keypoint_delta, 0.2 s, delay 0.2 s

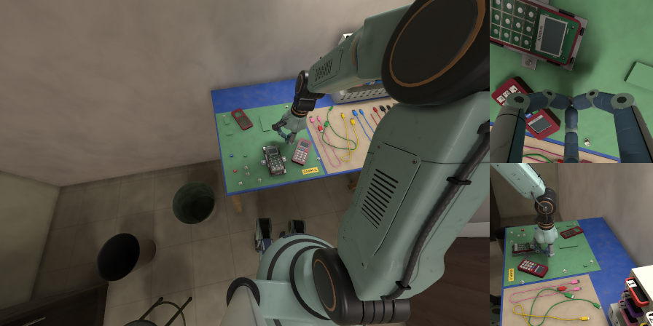R 175 587 375, -6 99 -8, 1 8 100, 7, tips 0 -12 133, 9 5 132, -10 6 133. Base. Camera 619, 0 91 41, 100 0 0

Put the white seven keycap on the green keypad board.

R453492413495494484488496469t500505497i495497496m506497496 B500500500
